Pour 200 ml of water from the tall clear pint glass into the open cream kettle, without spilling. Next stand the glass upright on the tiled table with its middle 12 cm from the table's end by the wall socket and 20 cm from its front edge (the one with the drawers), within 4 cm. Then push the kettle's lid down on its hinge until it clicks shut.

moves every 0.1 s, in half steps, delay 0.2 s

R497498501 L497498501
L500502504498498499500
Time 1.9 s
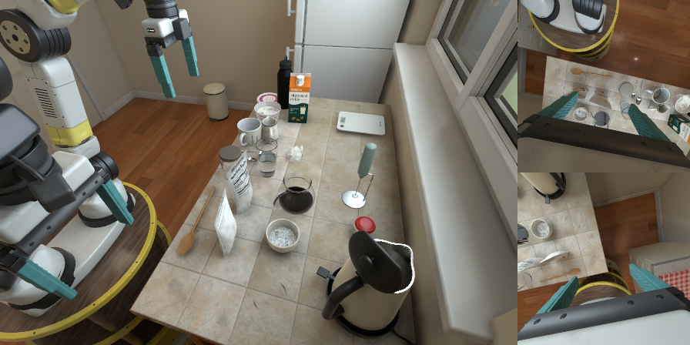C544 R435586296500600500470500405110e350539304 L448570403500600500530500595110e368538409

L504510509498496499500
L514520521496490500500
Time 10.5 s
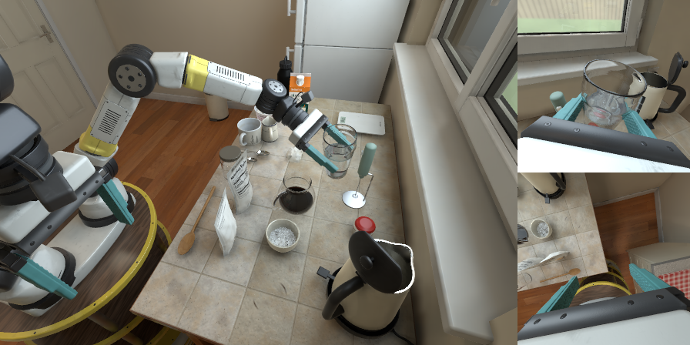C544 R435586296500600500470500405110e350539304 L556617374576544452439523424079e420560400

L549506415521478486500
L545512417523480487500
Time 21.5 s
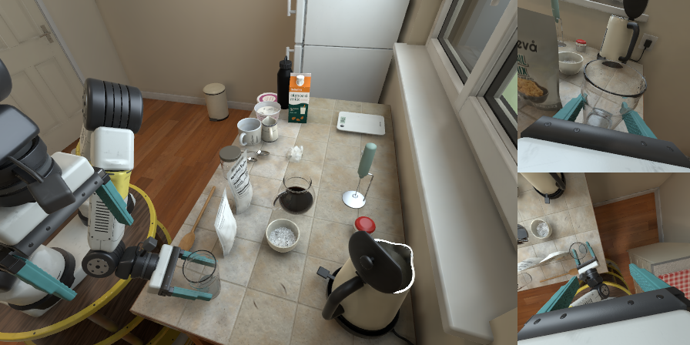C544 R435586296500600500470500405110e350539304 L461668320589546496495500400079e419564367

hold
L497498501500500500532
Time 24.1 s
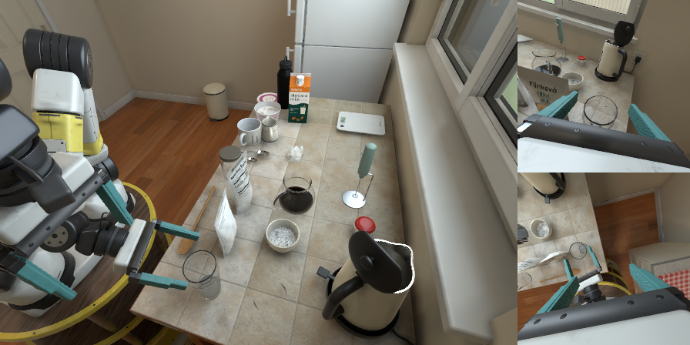C544 R435586296500600500470500405110e350539304 L454639319589546496495500400110e394544384

L545448506501502503500
L559438514
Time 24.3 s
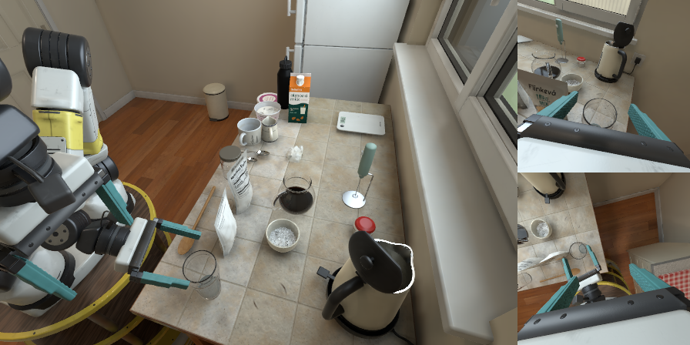C544 R435586296500600500470500405110e350539304 L457636320589546496496500400110e392543387

L569436524499502502481
L575440534499502502500
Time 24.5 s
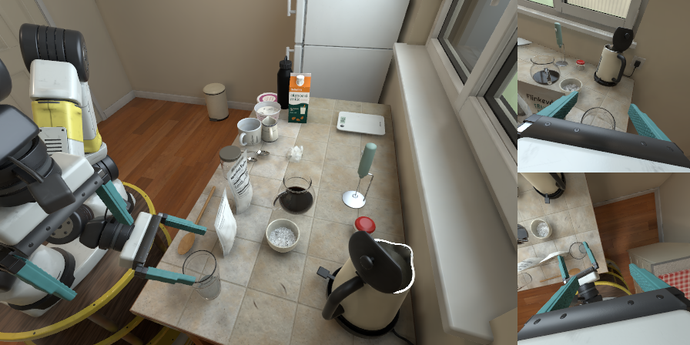C544 R435586296500600500470500405110e350539304 L463629320588547496495500400110e388542391

L579448538501502503460
L584456539500502504460
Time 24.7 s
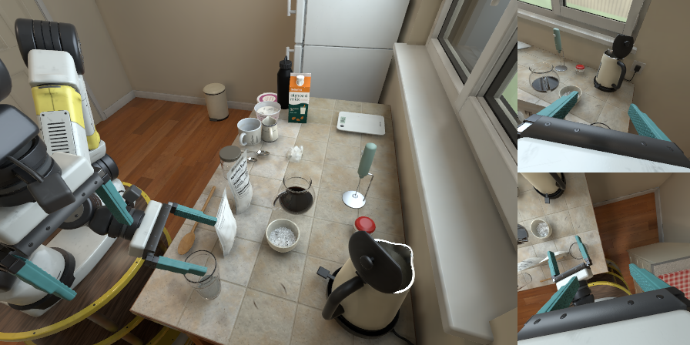C544 R435586296500600500470500405110e350539304 L471623323588547495494500400110e384540395

L588466534500502504460
L593474521501502503463
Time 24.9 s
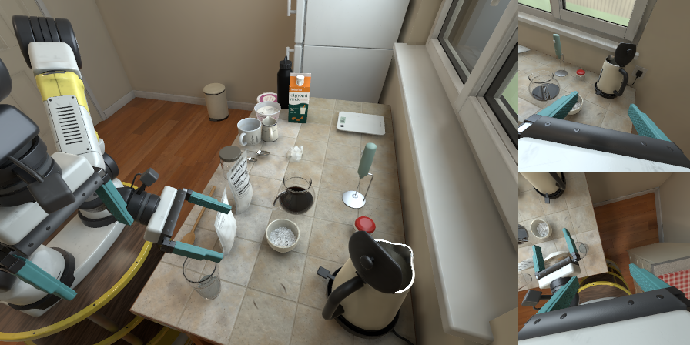C544 R435586296500600500470500405110e350539304 L480617327587549495494500400089e383540398

L597480502501502503460e565522501
L595484484500502504460
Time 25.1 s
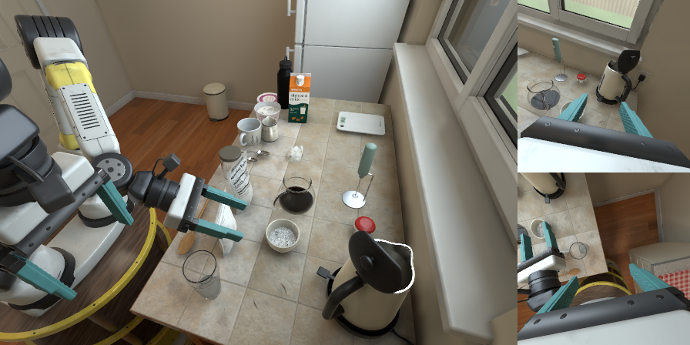C544 R435586296500600500470500405110e350539304 L491614331586551494493500400070e387541398

L592486465500502504460
L583488447499502502460
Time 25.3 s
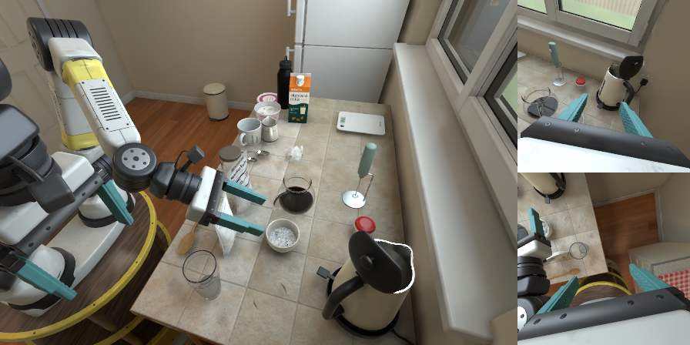C544 R435586296500600500470500405110e350539304 L502612330585552494492501400056e395544398

L577488437499502502470
L575488434501504503500
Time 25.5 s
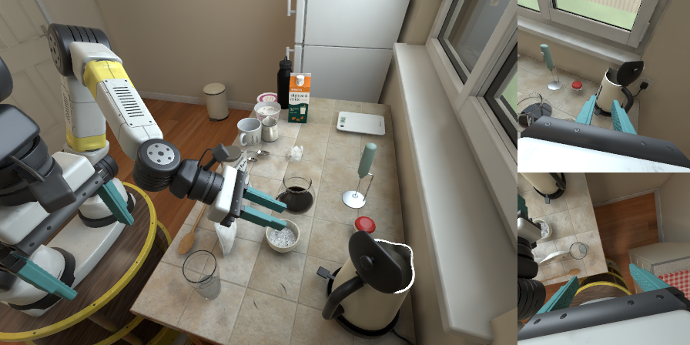C544 R435586296500600500470500405110e350539304 L512611326584554493492500400030e404549395

L568490434501504503500
L558490443499502502500
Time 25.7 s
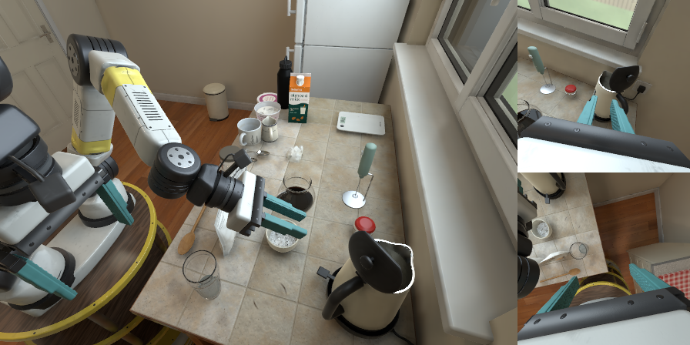C544 R435586296500600500470500405110e350539304 L521610318583555492491500400027e413554390

L545492459499502502500
L530494478
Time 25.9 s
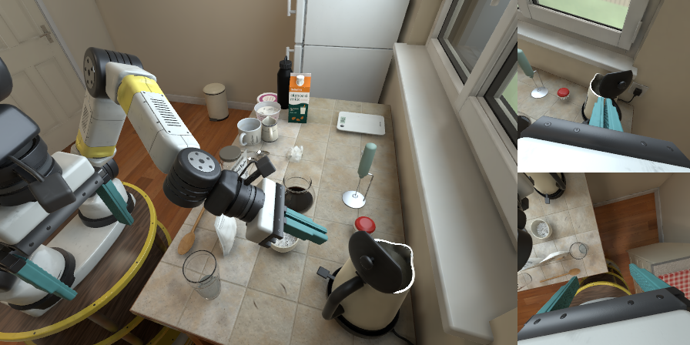C544 R435586296500600500470500405110e350539304 L527609313582556492490501401000e417557387

L518496492
hold
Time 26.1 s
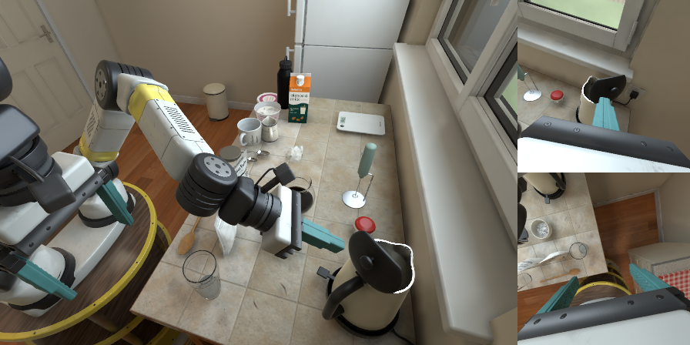C544 R435586296500600500470500405110e350539304 L534608308581558491489500401000e423563381

hold
hold
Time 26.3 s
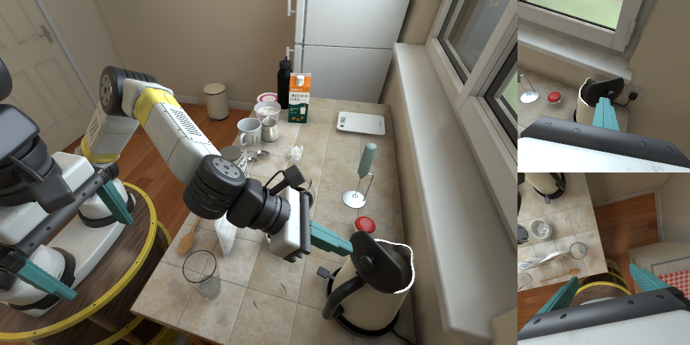C544 R435586296500600500470500405110e350539304 L536608307582557491489500401000e424564381

hold
L510500507
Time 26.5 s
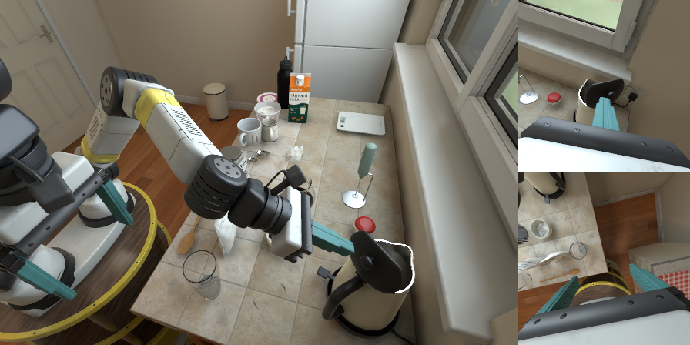C544 R435586296500600500470500405110e350539304 L536608307582557491489500401000e423564381

L522502514
L534504521
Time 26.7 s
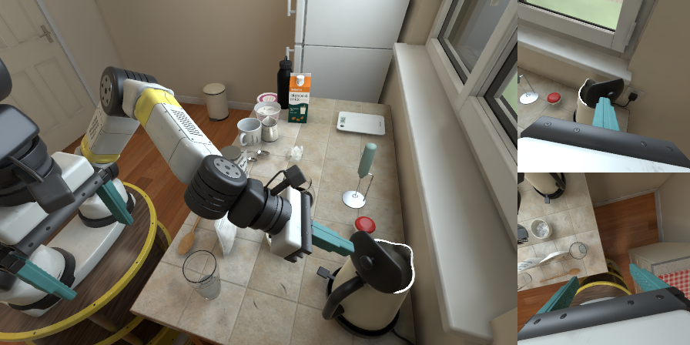C544 R435586296500600500470500405110e350539304 L536608307582557491489500401000e424564381

L541502525
L547508528
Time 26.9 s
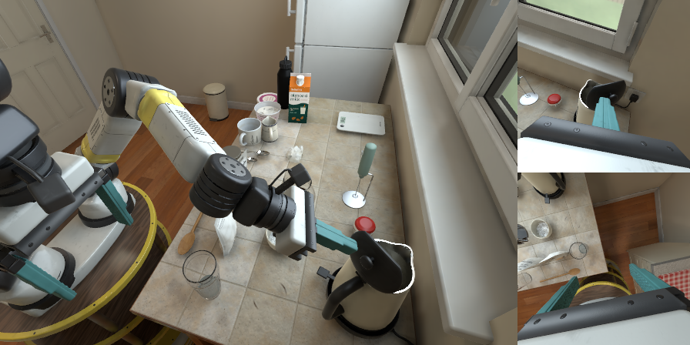C544 R435586296500600500470500405110e350539304 L539609309582557491489500401000e426566381

L548514528
L546522525
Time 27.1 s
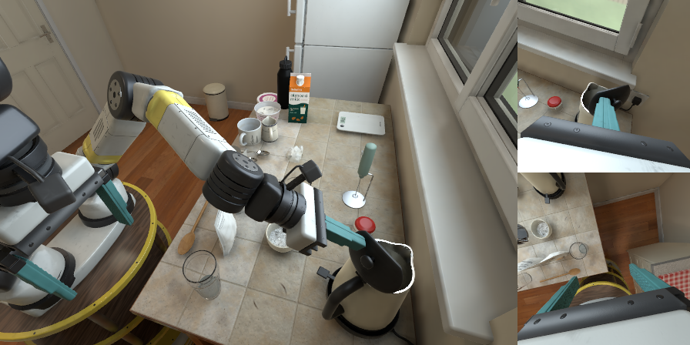C544 R435586296500600500470500405110e350539304 L544609312582557491489500401000e428569382

L542528523500500500500
L536536522
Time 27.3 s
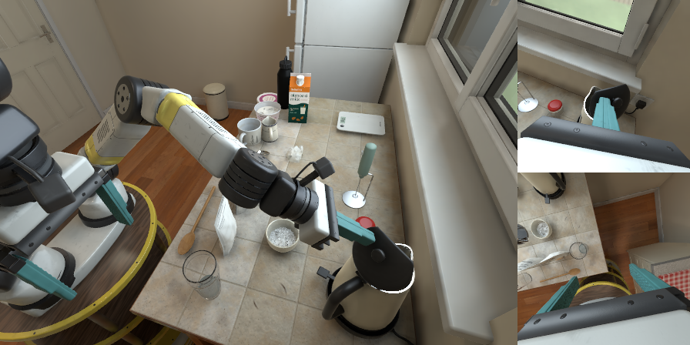C544 R435586296500600500470500405110e350539304 L550612315582557491489500401000e431572382

L531540519
L522540514
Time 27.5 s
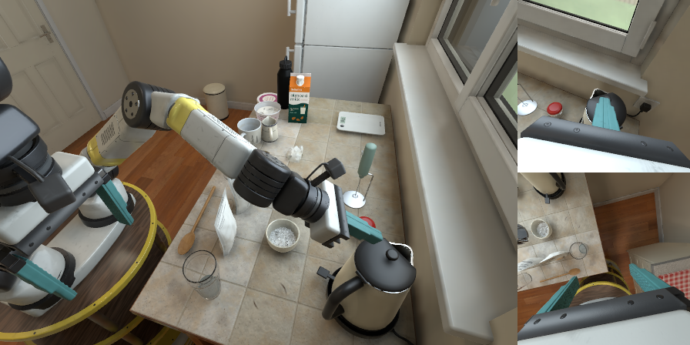C544 R435586296500600500470500405110e350539304 L555615317581558491489500401000e434575382

L513536509
L506526506
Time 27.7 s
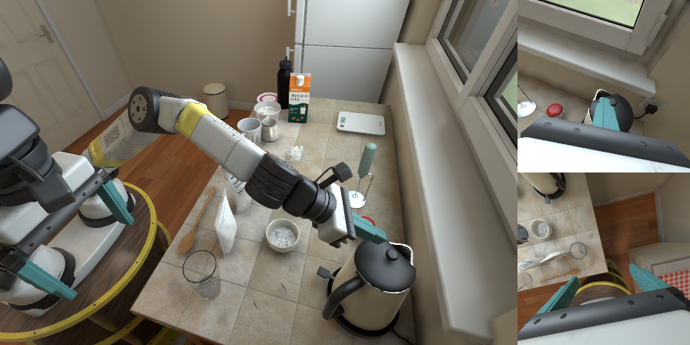C544 R435586296500600500470500405110e350539304 L558620319581558491489500401000e436578382

L503520504
L499520502
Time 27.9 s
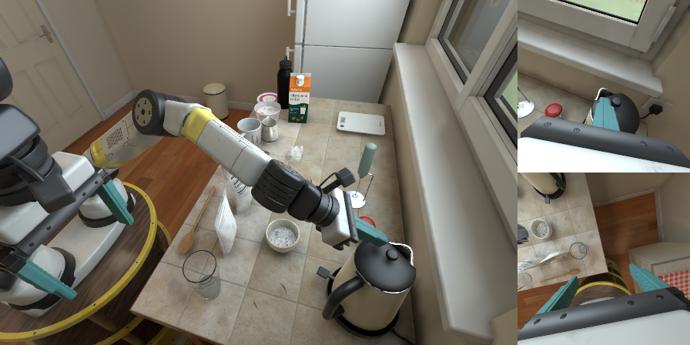C544 R435586296500600500470500405110e350539304 L560623319581557491489500401000e436578382

L496522503
L497528501
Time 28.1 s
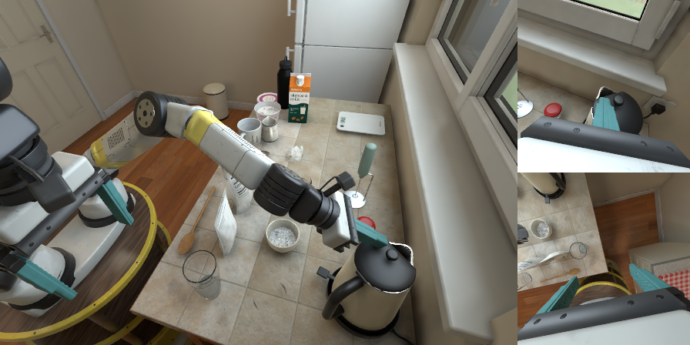C544 R435586296500600500470500405110e350539304 L560626320582557491489500401000e437579383

L498530499
L496532498
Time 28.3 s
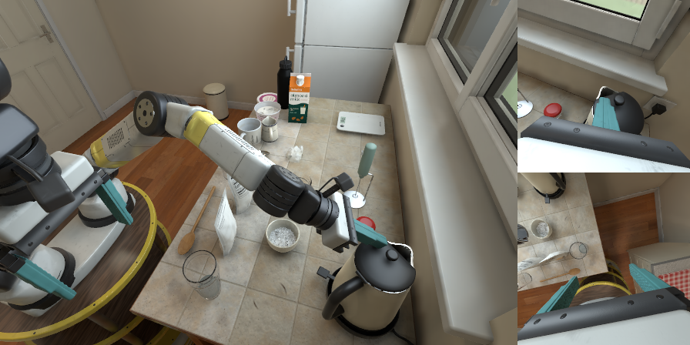C544 R435586296500600500470500405110e350539304 L560626320582556491489500401000e437579383

hold
hold
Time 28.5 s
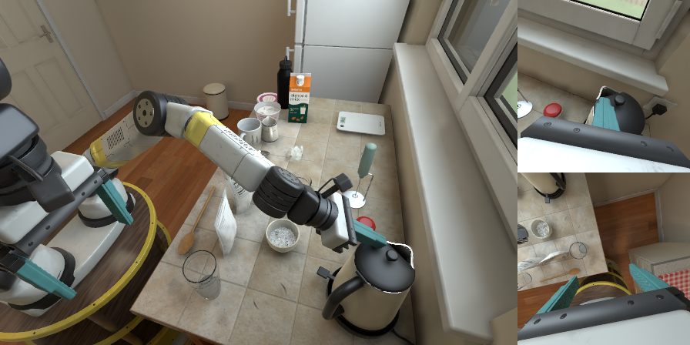C544 R435586296500600500470500405110e350539304 L560626320583555491489500401000e437579383

L496522498
L496512498
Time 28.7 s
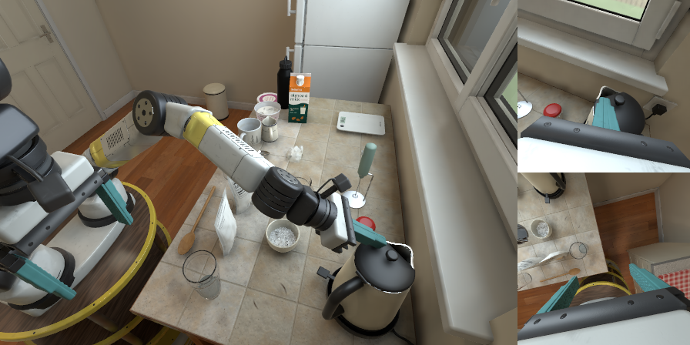C544 R435586296500600500470500405110e350539304 L560626320583555491489500401000e437579383

L494488499
L487460500500500504540
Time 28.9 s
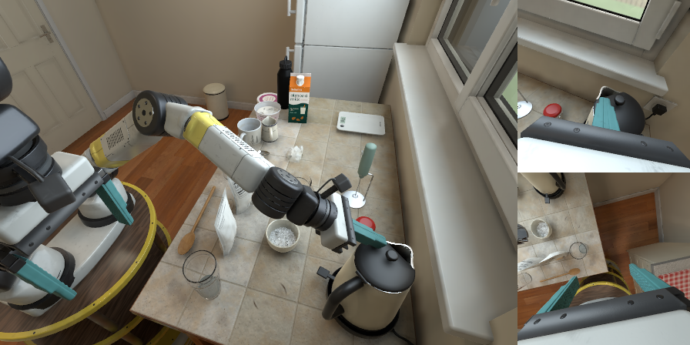C544 R435586296500600500470500405110e350539304 L560626320583555491489500401000e437579383

L473428504
L458414507500500500540
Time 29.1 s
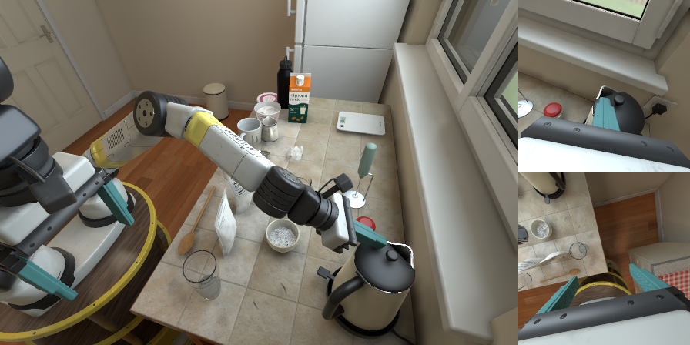C544 R436586296500600500470500405110e350539304 L560625320582557491489500401000e436578383

L446416507500500500540
L440428506500500500540
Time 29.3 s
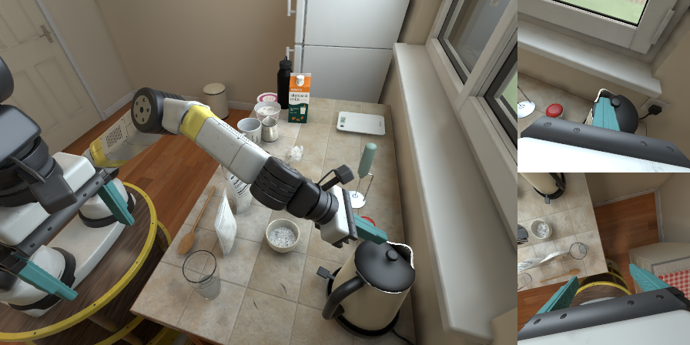C544 R435586296500600500470500405110e350539304 L557616320582557491489500401000e433573384

L442446507500500500540
L447458505500500500540
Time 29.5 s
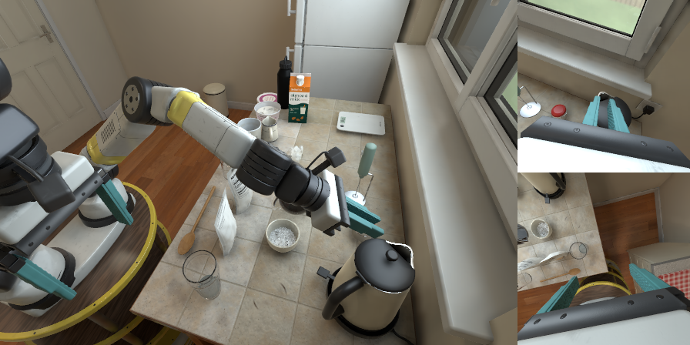C544 R435586296500600500470500405110e350539304 L551607321582557491489500401041e428567387

L463474505502500501540
L478486504501500503521
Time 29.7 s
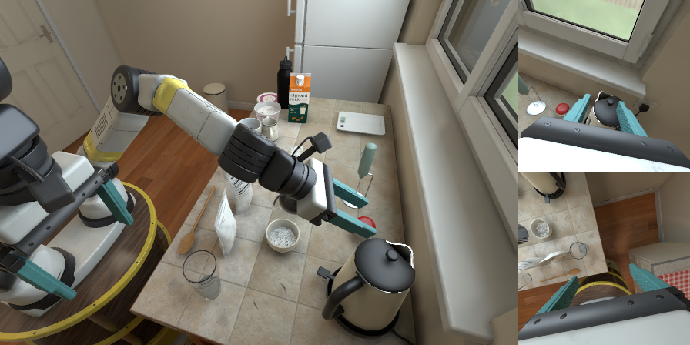C544 R435586296500600500470500405110e350539304 L544602322582557491489500401080e423563389

L487494502499500502500
hold
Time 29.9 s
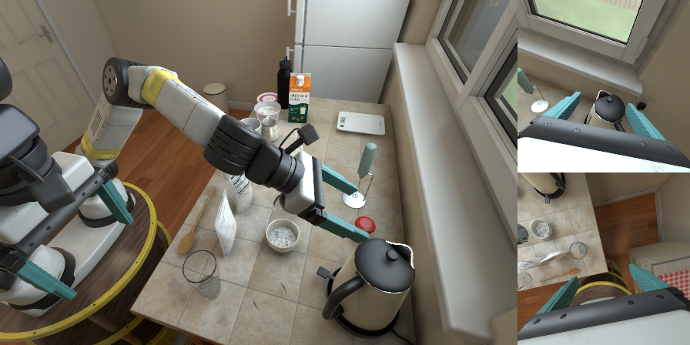C544 R435586296500600500470500405110e350539304 L541600322582557491489500401110e422561390

hold
hold
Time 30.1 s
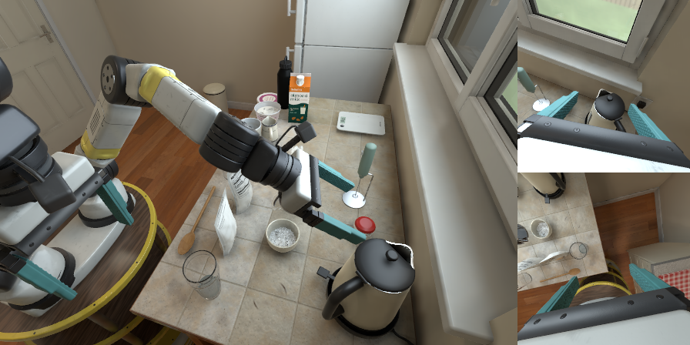C544 R435586296500600500470500405110e350539304 L540599322581558491489500401110e421561390

hold
hold
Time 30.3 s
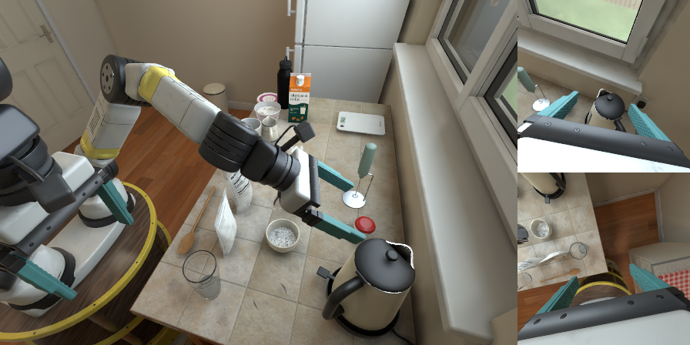C544 R435586296500600500470500405110e350539304 L540599322581558491489500401110e421561390

hold
hold
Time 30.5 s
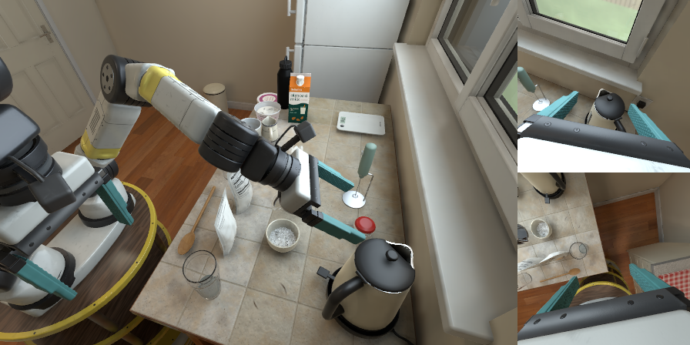C544 R435586296500600500470500405110e350539304 L540599322581558491489500401110e421561390

hold
hold
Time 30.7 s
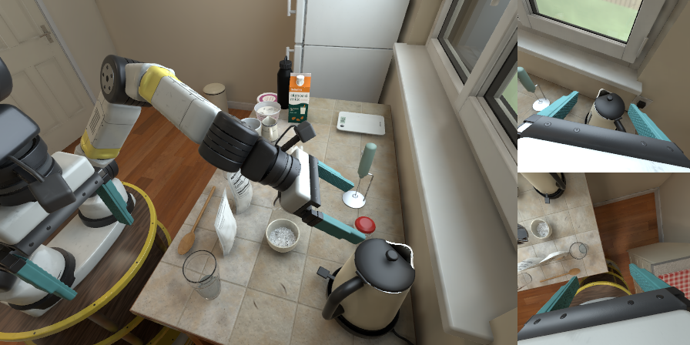C544 R435586296500600500470500405110e350539304 L540599322581558491489500401110e421561390

hold
hold
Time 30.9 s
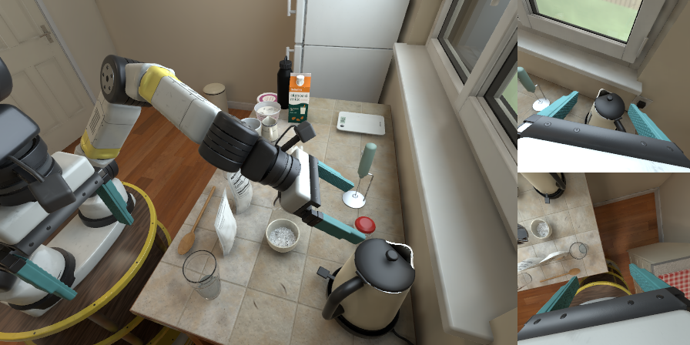C544 R435586296500600500470500405110e350539304 L540599322581558491489500401110e421561390

hold
hold
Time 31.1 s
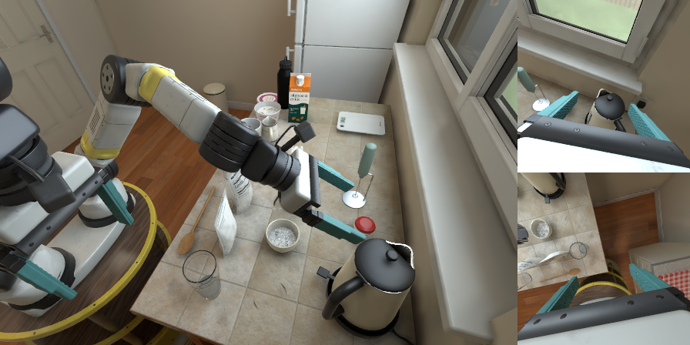C544 R435586296500600500470500405110e350539304 L540599322581558491489500401110e421561390

hold
hold
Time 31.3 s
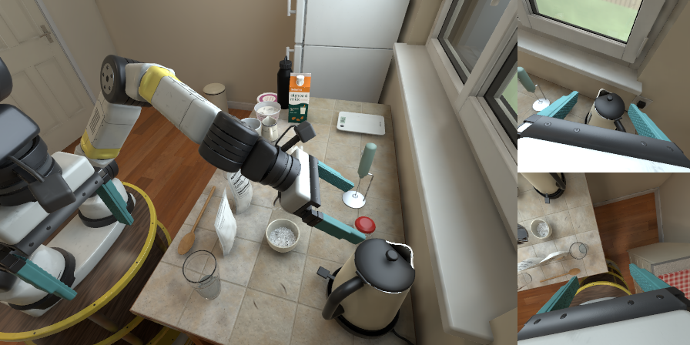C544 R435586296500600500470500405110e350539304 L540599322581558491489500401110e421561390

hold
hold
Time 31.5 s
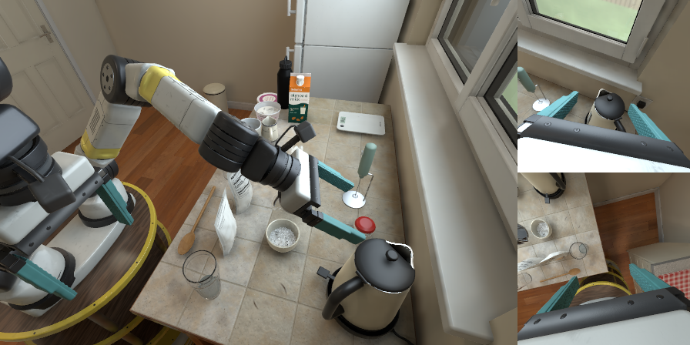C544 R435586296500600500470500405110e350539304 L540599322581558491489500401110e421561390

done
